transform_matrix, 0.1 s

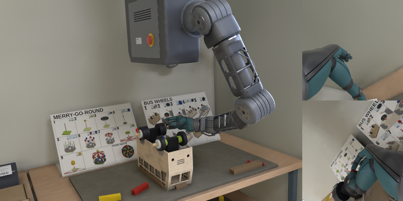R 44 118 217, -98 18 0, 18 98 -5, 0, tips 19 35 106, 20 55 108, 6 45 63, -10 43 56. L 495 190 552, 0 0 -100, -100 0 0, 96, tips 15 12 123, 21 -106 124, 4 -106 125, -13 -107 122. Base. Camera -603 -1075 589, 43 88 -19, 89 -45 -6
right matrix: 0.008 0.183 -0.983 0.044 0.053 0.982 0.183 0.118 0.999 -0.054 -0.002 0.217; gripper: 0.000; thumb: 0.019 0.035 0.106; index: 0.020 0.055 0.108; middle: 0.006 0.045 0.063; ring: -0.010 0.043 0.056
left matrix: 0.001 -1.000 0.000 0.495 -1.000 -0.001 0.000 0.190 0.000 0.000 -1.000 0.552; gripper: 0.096; thumb: 0.015 0.012 0.123; index: 0.021 -0.106 0.124; middle: 0.004 -0.106 0.125; ring: -0.013 -0.107 0.122
base: 0.000 0.000 0.000

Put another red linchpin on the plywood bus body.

right matrix: 0.009 0.183 -0.983 0.044 0.054 0.982 0.183 0.118 0.999 -0.055 -0.001 0.214; thumb: 0.020 0.048 0.099; index: 0.021 0.042 0.099
left matrix: 0.001 -1.000 -0.001 0.496 -1.000 -0.001 0.000 0.190 0.000 0.001 -1.000 0.552
